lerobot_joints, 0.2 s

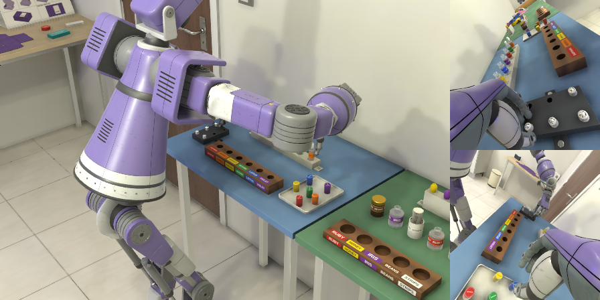R joints 91 86 -81 108 121 -66 -72, 365 -314 993, 0 0 -100, 10 100 0, 26, tips 15 26 124, 23 67 125, 6 67 125, -10 40 66. L joints 75 66 -83 103 99 -40 -49, 419 216 856, 0 0 -100, -34 94 0, 22, tips 15 -28 124, 24 -65 125, 6 -66 125, -10 -40 66. Torso joints 478. Base. Camera -742 -1316 1868, 53 68 -51, 78 -63 -3
{"right_j1.pos": 91.4, "right_j2.pos": 86.2, "right_j3.pos": -81.4, "right_j4.pos": 108.5, "right_j5.pos": 121.3, "right_j6.pos": -66.1, "right_j7.pos": -72.4, "right_grip.pos": 27, "right_thumb_x.pos": 14.8, "right_thumb_y.pos": 26.2, "right_thumb_z.pos": 124.3, "right_index_x.pos": 23.2, "right_index_y.pos": 67.0, "right_index_z.pos": 125.3, "right_middle_x.pos": 6.4, "right_middle_y.pos": 67.4, "right_middle_z.pos": 125.5, "right_ring_x.pos": -10.0, "right_ring_y.pos": 40.1, "right_ring_z.pos": 66.0, "left_j1.pos": 75.0, "left_j2.pos": 66.1, "left_j3.pos": -82.7, "left_j4.pos": 102.5, "left_j5.pos": 99.2, "left_j6.pos": -40.2, "left_j7.pos": -48.7, "left_grip.pos": 23, "left_thumb_x.pos": 15.1, "left_thumb_y.pos": -28.2, "left_thumb_z.pos": 124.0, "left_index_x.pos": 23.7, "left_index_y.pos": -65.2, "left_index_z.pos": 125.1, "left_middle_x.pos": 6.0, "left_middle_y.pos": -65.9, "left_middle_z.pos": 125.1, "left_ring_x.pos": -9.9, "left_ring_y.pos": -40.4, "left_ring_z.pos": 65.8, "t1.pos": 477.9, "forward.pos": 0.0, "left.pos": 0.0, "turn_left.pos": 0.0}

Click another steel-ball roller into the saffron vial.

{"right_j1.pos": 91.4, "right_j2.pos": 86.2, "right_j3.pos": -81.4, "right_j4.pos": 108.5, "right_j5.pos": 121.3, "right_j6.pos": -66.1, "right_j7.pos": -72.4, "right_grip.pos": 27, "right_thumb_x.pos": 14.8, "right_thumb_y.pos": 26.6, "right_thumb_z.pos": 123.9, "right_index_x.pos": 23.2, "right_index_y.pos": 67.2, "right_index_z.pos": 125.3, "right_middle_x.pos": 6.3, "right_middle_y.pos": 67.7, "right_middle_z.pos": 125.4, "right_ring_x.pos": -10.3, "right_ring_y.pos": 40.6, "right_ring_z.pos": 65.8, "left_j1.pos": 74.9, "left_j2.pos": 66.0, "left_j3.pos": -82.7, "left_j4.pos": 102.4, "left_j5.pos": 99.1, "left_j6.pos": -40.1, "left_j7.pos": -48.7, "left_grip.pos": 23, "left_thumb_x.pos": 15.0, "left_thumb_y.pos": -28.3, "left_thumb_z.pos": 124.4, "left_index_x.pos": 23.7, "left_index_y.pos": -64.2, "left_index_z.pos": 125.1, "left_middle_x.pos": 6.0, "left_middle_y.pos": -65.6, "left_middle_z.pos": 125.2, "left_ring_x.pos": -9.9, "left_ring_y.pos": -40.0, "left_ring_z.pos": 65.8, "t1.pos": 477.9, "forward.pos": 0.1, "left.pos": -0.1, "turn_left.pos": 0.0}
